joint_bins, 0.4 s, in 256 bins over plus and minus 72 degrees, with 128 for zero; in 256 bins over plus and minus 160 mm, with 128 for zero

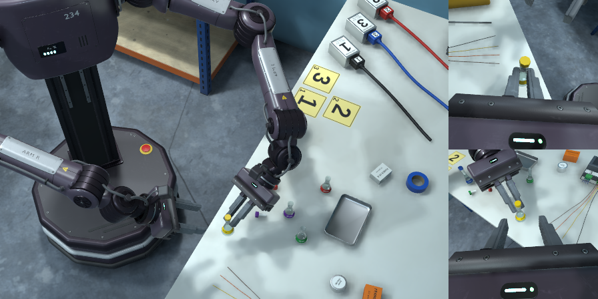R joints 90 11 -104 64 -24 23 79, 627 162 147, 15 79 -59, 98 -18 1, 51. L joints 67 54 -75 66 -51 37 36, 625 249 81, 28 -77 -58, -94 -34 0, 12. Torso joints 688. Camera 1343 -44 1527, -52 20 -83, 37 93 -1

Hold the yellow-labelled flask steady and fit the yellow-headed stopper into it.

132 136 129 136 126 129 128 138 119 154 134 145 140 128 141 0 128
